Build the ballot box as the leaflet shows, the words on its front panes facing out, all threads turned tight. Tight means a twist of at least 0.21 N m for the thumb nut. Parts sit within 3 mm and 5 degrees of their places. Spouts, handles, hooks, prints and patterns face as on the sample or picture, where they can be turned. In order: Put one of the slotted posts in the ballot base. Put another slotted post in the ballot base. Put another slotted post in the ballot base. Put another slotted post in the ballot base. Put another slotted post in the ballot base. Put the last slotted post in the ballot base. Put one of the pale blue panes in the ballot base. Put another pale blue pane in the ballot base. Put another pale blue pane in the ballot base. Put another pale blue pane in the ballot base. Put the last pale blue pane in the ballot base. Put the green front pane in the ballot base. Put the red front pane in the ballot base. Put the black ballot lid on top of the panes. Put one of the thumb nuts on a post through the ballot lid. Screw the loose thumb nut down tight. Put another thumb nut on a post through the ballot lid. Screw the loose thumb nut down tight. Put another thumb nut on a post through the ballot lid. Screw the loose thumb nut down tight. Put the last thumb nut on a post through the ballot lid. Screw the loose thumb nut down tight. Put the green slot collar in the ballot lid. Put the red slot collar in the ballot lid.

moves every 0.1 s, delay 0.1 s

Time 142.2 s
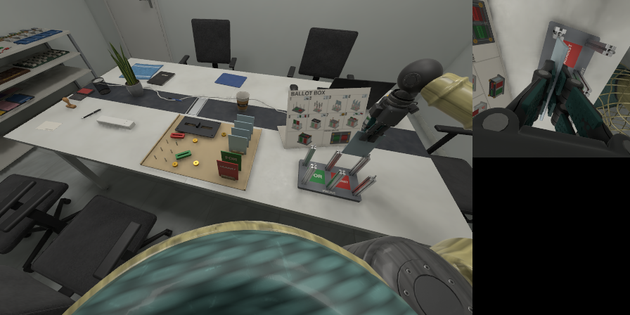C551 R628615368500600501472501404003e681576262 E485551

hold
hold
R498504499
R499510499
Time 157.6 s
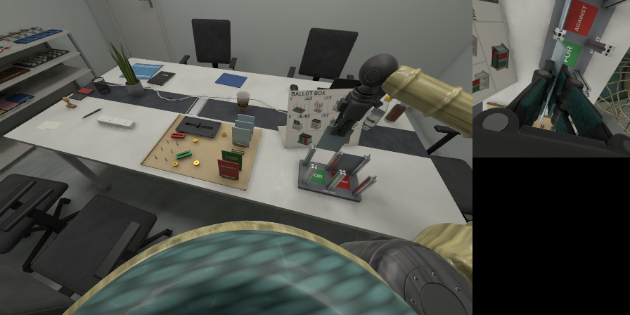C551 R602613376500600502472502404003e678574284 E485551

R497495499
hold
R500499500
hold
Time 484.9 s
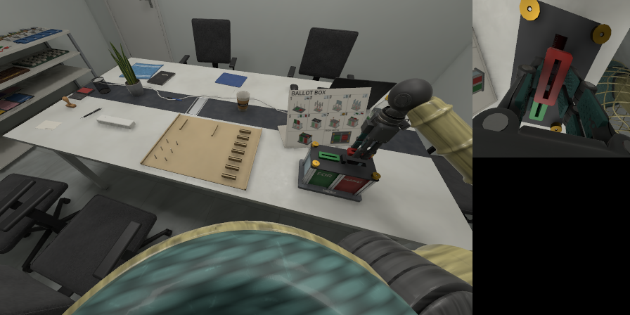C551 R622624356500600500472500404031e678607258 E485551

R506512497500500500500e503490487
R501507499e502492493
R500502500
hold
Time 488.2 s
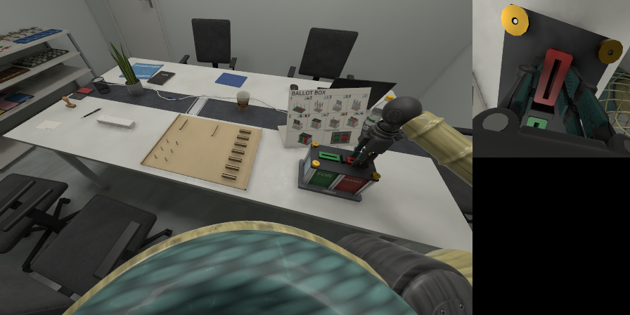C551 R624635355502600500472500404031e680600252 E485551

R500508500
hold
hold
R500504500
R500501500499500499517
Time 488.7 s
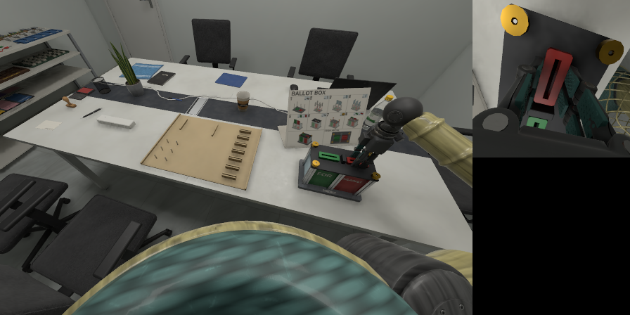C551 R625635355501600500472501404031e680600252 E485551

hold
hold
hold
hold
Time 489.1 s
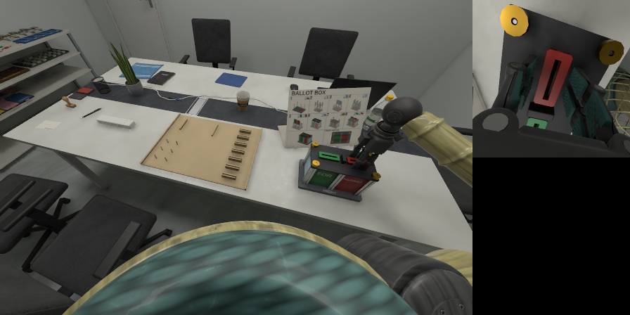C551 R624635355502600500472500404048e680600252 E485551

hold
R499493500
R499485500
R499472500
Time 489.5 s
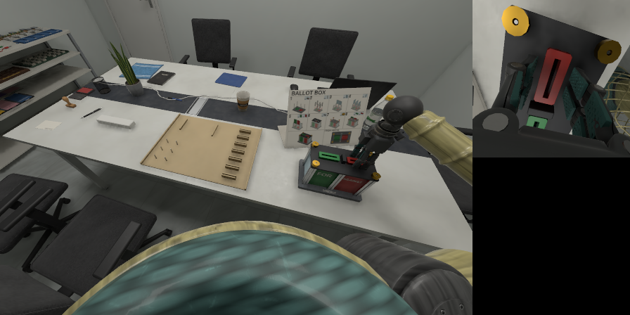C551 R624632355502600500472500404048e680599253 E485551

R499462498500500500532e502488507
R495454493e503480506
R490452486e503479504
R485459479e503479498
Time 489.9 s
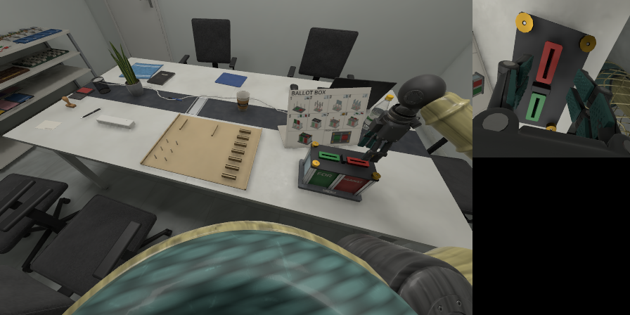C551 R622613352502600500472501404080e681593255 E485551

R482470475e503480493
R485482478e502487493
R490491486e501490495
R495497494
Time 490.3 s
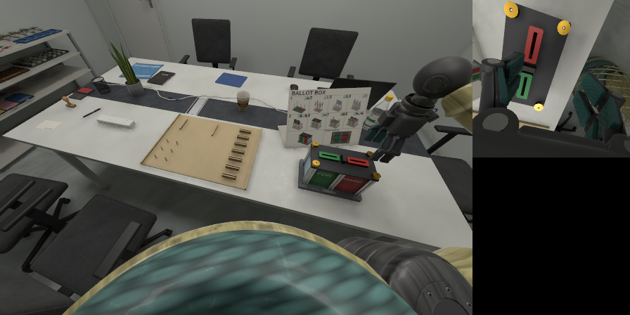C551 R617603343502600500472501404080e682586252 E485551

hold
hold
hold
hold
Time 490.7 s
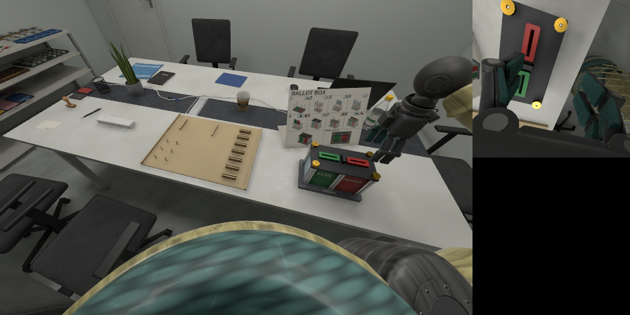C551 R616604343502600500472500404080e682586252 E485551

hold
hold
hold
hold
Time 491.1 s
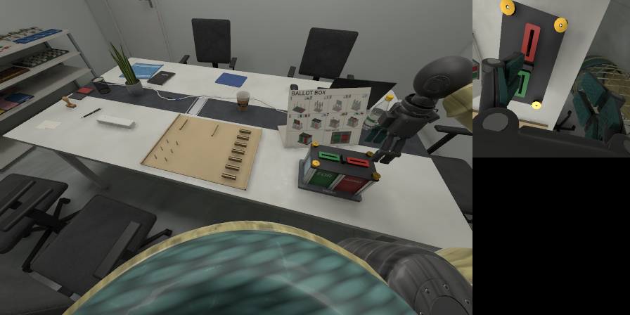C551 R616604343502600500472500404080e682586252 E485551

done
